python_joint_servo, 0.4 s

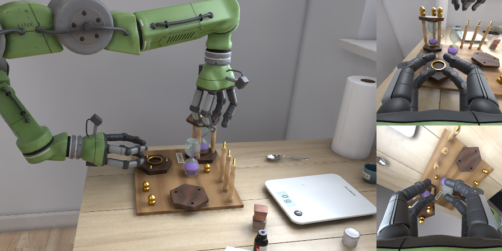R joints -23 36 45 16 139 120 -51, 613 30 166, -1 0 -100, -84 -54 0, 25, tips 18 -23 146, 18 18 146, -18 18 146, -18 -18 146. L joints -52 -48 46 68 69 66 3, 435 89 62, 98 11 -18, 11 -99 1, 13, tips 18 15 146, 18 -15 146, -18 -15 147, -18 15 147. Torso joints 708. Base. Camera 414 -733 506, 16 90 -41, 99 -16 4
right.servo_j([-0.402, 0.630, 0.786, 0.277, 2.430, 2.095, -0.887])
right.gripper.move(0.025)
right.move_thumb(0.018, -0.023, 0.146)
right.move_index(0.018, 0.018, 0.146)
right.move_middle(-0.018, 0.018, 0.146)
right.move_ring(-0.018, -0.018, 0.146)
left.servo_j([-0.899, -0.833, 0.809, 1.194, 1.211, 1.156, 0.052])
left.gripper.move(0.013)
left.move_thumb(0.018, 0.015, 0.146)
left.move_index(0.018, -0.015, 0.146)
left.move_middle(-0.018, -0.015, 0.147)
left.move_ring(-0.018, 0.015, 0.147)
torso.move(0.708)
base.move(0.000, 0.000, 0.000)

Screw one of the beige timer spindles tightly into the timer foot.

right.servo_j([-0.378, 0.698, 0.660, 0.264, 2.484, 1.992, -1.065])
right.gripper.move(0.024)
right.move_thumb(0.018, -0.021, 0.147)
right.move_index(0.018, 0.020, 0.147)
right.move_middle(-0.018, 0.020, 0.147)
right.move_ring(-0.018, -0.020, 0.147)
left.servo_j([-0.898, -0.844, 0.824, 1.190, 1.211, 1.155, 0.053])
left.gripper.move(0.014)
left.move_index(0.018, -0.015, 0.147)
torso.move(0.706)
